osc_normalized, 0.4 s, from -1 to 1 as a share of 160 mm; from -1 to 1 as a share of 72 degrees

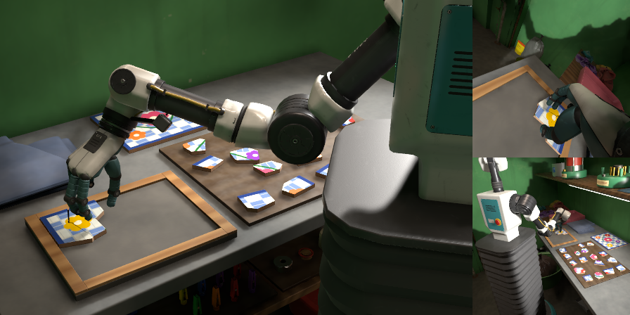R 576 -103 918, 3 5 -100, 50 86 6, 41, tips 16 19 124, 24 75 126, 6 75 125, -10 40 66, -21 39 59. Base. Camera 88 831 1599, 21 -84 -49, -97 -23 -1

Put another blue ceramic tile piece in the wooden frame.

[-0.007, -0.016, 0.001, -0.002, 0.001, 0.000, 0.15, 0.000, 0.000, 0.000, 0.000, 0.000, 0.000, 0.000, 0.000, 0.000, 0.000, 0.000, 0.000, 0.000, 0.000, 0.000, -0.303, -0.315, 0.038]
